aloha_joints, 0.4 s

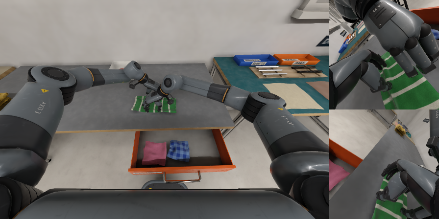R joints 65 36 -72 75 -77 50 132, 529 68 857, 0 0 -100, 6 100 0, 50, tips 17 14 124, 27 80 125, 6 80 125, -16 80 121. L joints 84 39 -111 54 -19 53 84, 632 60 856, 3 -1 -100, 6 100 -1, 50, tips 16 -14 124, 27 -80 125, 6 -80 125, -16 -80 121. Torso joints 628. Base. Head 0 52. Camera 121 0 1376, 62 0 -79, 0 -100 0
[1.458, 0.688, -1.945, 0.951, -0.323, 0.924, 1.461, 0.52, 0.016, -0.014, 0.124, 0.027, -0.080, 0.125, 0.006, -0.080, 0.125, -0.016, -0.080, 0.121, 1.138, 0.628, -1.264, 1.302, -1.346, 0.881, 2.309, 0.52, 0.017, 0.014, 0.124, 0.027, 0.080, 0.125, 0.006, 0.080, 0.125, -0.016, 0.080, 0.121, 0.628, 0.000, 0.000, 0.000, -0.002, 0.908]

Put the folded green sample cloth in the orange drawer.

[1.472, 0.721, -1.944, 1.011, -0.337, 0.897, 1.473, 0.52, 0.017, -0.013, 0.124, 0.027, -0.080, 0.125, 0.006, -0.080, 0.125, -0.016, -0.080, 0.121, 1.142, 0.647, -1.267, 1.342, -1.360, 0.873, 2.338, 0.52, 0.017, 0.014, 0.124, 0.027, 0.080, 0.125, 0.006, 0.080, 0.124, -0.016, 0.080, 0.121, 0.628, 0.037, 0.000, 0.002, 0.000, 0.908]
